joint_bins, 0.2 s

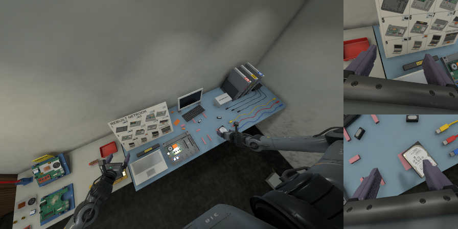R joints -18 79 -50 102 12 -29 -84, 291 -522 117, 50 -19 -84, -35 -94 0, 86. L joints 4 59 -51 116 3 -30 -129, 445 209 232, 71 -33 -63, -42 -91 0, 94. Torso joints 653. Base. Camera 217 -29 967, 41 -21 -89, -45 -89 0

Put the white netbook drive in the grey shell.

124 134 121 97 146 191 94 234 128 128 128 128 128 128 128 255 128 128 128 128
